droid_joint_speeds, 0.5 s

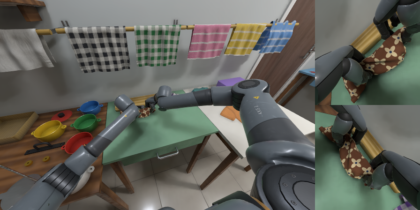R joints 78 60 -96 95 63 -31 45, 675 -143 801, 1 2 -100, 90 43 2, 0, tips 17 42 122, 25 58 124, 6 55 123, -14 43 56. L joints 48 14 -46 78 18 -73 47, 675 -20 795, 1 0 -100, -99 15 -1, 1, tips 18 -41 121, 25 -59 124, 6 -57 123, -14 -43 56. Torso joints 555. Base. Head -17 40. Camera 131 -25 1319, 73 -23 -64, -30 -95 0

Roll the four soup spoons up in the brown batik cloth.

[0.00, 0.00, 0.00, 0.00, 0.00, 0.00, 0.00, 1.00, 0.000, 0.000, 0.000, 0.000, 0.000, 0.000, 0.000, 0.000, 0.000, 0.000, 0.000, 0.000, 0.00, 0.00, 0.00, 0.00, 0.00, 0.00, 0.00, 1.00, 0.000, 0.000, 0.000, 0.000, 0.000, 0.000, 0.000, 0.000, 0.000, 0.000, 0.000, 0.000, 0.000, 0.000, 0.000, 0.000, 0.00, 0.00]
